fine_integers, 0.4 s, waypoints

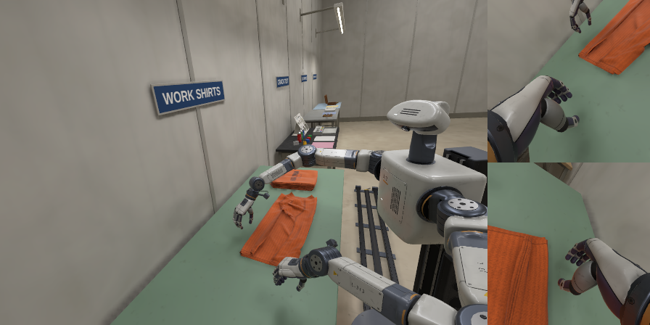R 724 -206 99, 1 -1 -100, 77 64 0, 44, tips 15 17 124, 21 76 125, 4 77 125, -12 77 121, -28 78 109. L 526 188 130, 9 -8 -99, -79 60 -12, 42, tips 15 -18 124, 21 -75 125, 4 -75 126, -13 -76 121, -28 -78 109. Base. Camera 563 783 795, 13 -94 -33, -99 -9 -11
72364,-20582,9915,13276,28305,-67,4430,1476,1716,12425,2100,7640,12515,387,7653,12516,-1246,7663,12146,-2775,7848,10904,52615,18806,13012,-13777,27740,-1763,4196,1504,-1826,12436,2054,-7526,12505,405,-7519,12557,-1286,-7598,12129,-2774,-7788,10922,0,0,0

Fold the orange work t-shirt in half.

72272,-16281,9388,11259,29372,-813,4420,1486,1691,12426,2096,7646,12513,391,7660,12513,-1243,7619,12142,-2769,7817,10902,52441,11352,11174,-6950,30430,-2294,4203,1513,-1852,12437,2052,-7482,12502,407,-7476,12553,-1283,-7554,12125,-2771,-7756,10921,5,-8,-3
